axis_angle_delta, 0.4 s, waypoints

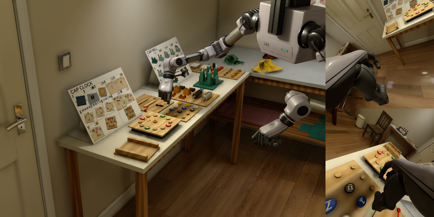R 420 -452 76, -1 0 -100, 71 70 -1, 22, tips 15 21 109, 23 72 110, 5 44 74, -11 40 66, -27 38 59. L 419 330 173, 0 0 -100, -87 50 0, 28, tips 16 -17 109, 24 -76 110, 5 -43 74, -11 -40 65, -27 -38 59. Base. Camera 1546 1363 1037, -47 -78 -42, -86 51 0

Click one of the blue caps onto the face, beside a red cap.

right position: -3.0 -1.9 -4.5; rotation: 0.02 -0.05 1.00 5.3; thumb: 0.0 0.0 0.0; index: -0.1 -0.1 0.0; middle: 0.0 0.0 0.0; ring: 0.0 0.0 0.0; little: 0.0 0.0 0.0
left position: 0.0 0.1 0.0; rotation: 0.96 -0.25 0.09 0.2; gripper: 2.8; thumb: 0.0 -0.1 0.0; index: 0.1 0.0 0.0; middle: 0.0 0.0 0.0; ring: 0.0 0.0 0.0; little: 0.0 0.0 0.0
base: 0.0 0.0 0.0
